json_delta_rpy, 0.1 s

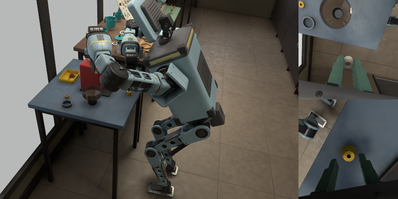R 327 0 821, -1 1 -100, 70 71 1, 40. L 445 251 1058, 0 1 -100, -100 0 0, 18. Base. Camera -56 1448 1837, 13 -79 -59, -97 -23 9

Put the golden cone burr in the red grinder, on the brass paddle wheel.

{"right": {"position": {"x": 0.3, "y": -0.2, "z": 0.0}}, "left": {"grip": 0.00}}
